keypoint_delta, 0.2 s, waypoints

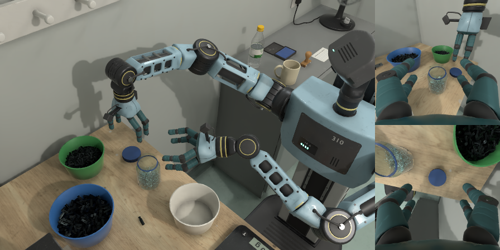R -173 787 782, 0 100 0, -87 0 49, 94, tips 19 -55 131, 19 55 131, -19 55 131, -19 -55 131. L -31 748 663, -97 21 11, 12 0 99, 85, tips 19 50 131, 19 -50 131, -19 -50 131, -19 50 131. Camera 917, 2 70 71, 100 -2 0

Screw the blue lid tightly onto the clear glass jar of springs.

R500525500504500497496500501t500499501i500500500m500500500r500500500 L500526501501500504500500495t500500500i500500500m500500500r500500500
